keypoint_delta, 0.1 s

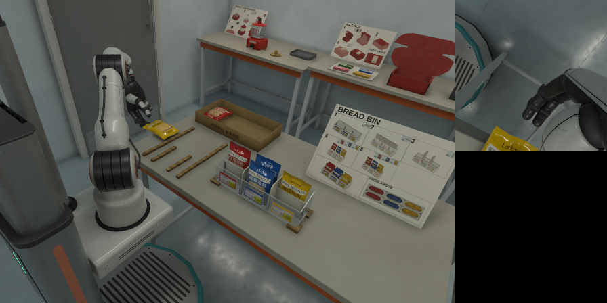R -336 699 1190, 70 38 -60, -25 92 30, 52, tips 22 30 176, 34 103 178, 9 103 178, -14 57 94, -30 56 85. Base. Camera 723, 4 59 81, 100 -7 0

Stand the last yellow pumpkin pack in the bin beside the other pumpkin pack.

R493510491506496509506490496t500500500i500500500m500499500r500500500l501500500 B500500500
